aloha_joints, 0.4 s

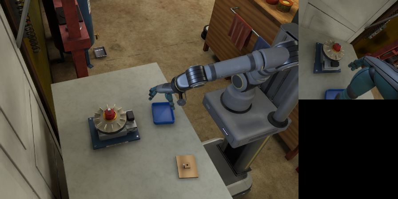R joints 83 -30 79 113 1 48 52, 459 0 226, 0 0 -100, 63 -78 0, 81, tips 13 -10 103, 18 89 104, 3 90 105. Torso joints 576. Base. Camera 780 588 1011, -27 -60 -76, -93 37 4
[1.442, -0.525, 1.385, 1.978, 0.022, 0.838, 0.911, 1.00, 0.013, -0.010, 0.103, 0.018, 0.089, 0.104, 0.003, 0.090, 0.105, 0.576, 0.000, 0.000, 0.000]

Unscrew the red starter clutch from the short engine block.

[1.446, -0.525, 1.389, 1.976, 0.022, 0.838, 0.911, 1.00, 0.013, -0.010, 0.103, 0.018, 0.089, 0.104, 0.003, 0.090, 0.105, 0.576, 0.008, -0.002, -0.023]
